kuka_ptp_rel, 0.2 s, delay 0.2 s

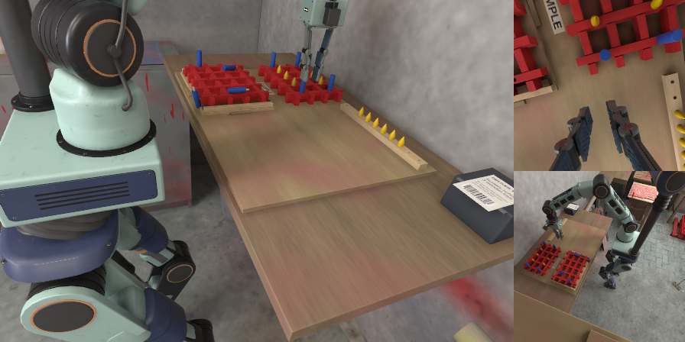R joints -30 35 -9 85 5 61 -70, 536 218 991, 0 -1 -100, 100 0 0, 24. Torso joints 362. Base. Camera 64 -506 1273, 35 73 -59, 93 -36 10

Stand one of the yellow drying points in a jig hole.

PTP_REL {A1 3.95, A2 6.07, A3 0.40, A4 -9.10, A5 0.26, A6 2.98, A7 -2.91}
GRIP(24.3)
